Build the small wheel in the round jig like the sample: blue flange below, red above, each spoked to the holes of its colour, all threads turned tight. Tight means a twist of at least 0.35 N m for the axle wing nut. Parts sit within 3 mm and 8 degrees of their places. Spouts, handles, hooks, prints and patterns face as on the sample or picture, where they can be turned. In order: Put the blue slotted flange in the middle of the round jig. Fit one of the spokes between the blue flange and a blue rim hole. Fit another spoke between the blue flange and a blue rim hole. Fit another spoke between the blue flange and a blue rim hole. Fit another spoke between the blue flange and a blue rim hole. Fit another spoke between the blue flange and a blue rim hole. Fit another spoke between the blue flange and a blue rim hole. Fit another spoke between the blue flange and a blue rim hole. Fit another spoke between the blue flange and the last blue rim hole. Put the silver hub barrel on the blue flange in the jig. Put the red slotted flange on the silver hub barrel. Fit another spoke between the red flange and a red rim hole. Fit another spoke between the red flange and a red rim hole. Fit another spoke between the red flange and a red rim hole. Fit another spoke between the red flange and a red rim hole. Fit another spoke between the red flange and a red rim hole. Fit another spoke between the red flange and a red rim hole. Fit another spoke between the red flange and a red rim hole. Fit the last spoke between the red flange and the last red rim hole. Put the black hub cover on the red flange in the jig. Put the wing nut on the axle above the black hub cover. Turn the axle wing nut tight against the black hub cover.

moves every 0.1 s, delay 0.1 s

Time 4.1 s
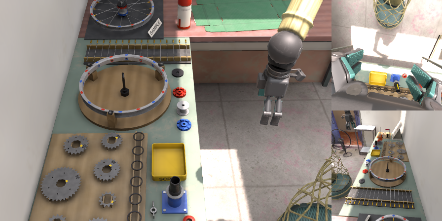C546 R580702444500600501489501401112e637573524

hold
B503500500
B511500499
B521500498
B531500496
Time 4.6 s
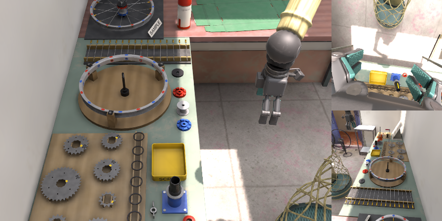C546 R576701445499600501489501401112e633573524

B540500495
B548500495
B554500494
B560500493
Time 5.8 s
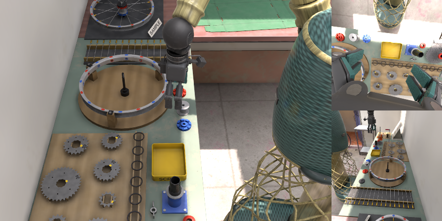C546 R506702461500600501484501401112e568573537

B520500498
B510500499
hold
hold
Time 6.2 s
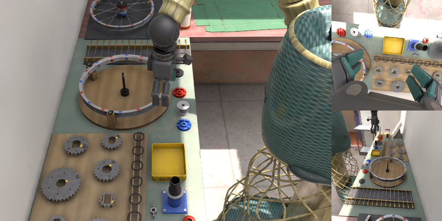C546 R501702463500600501483501401112e563573539

hold
hold
R500498501
R502497502500501500497
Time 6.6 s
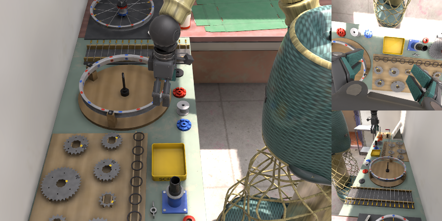C546 R501701463500600501483501401112e563573539

R504501506500504500500
R506509511500507500495
R508521516500510500500
R510532519500512500495
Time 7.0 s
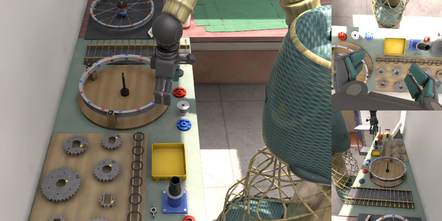C546 R504706467500600500474500404106e565572538

R512539521500513500500e495501490
R513543522500514500497e492503488
R512544523500514500500e490504483
R512544523500514500496e489505479
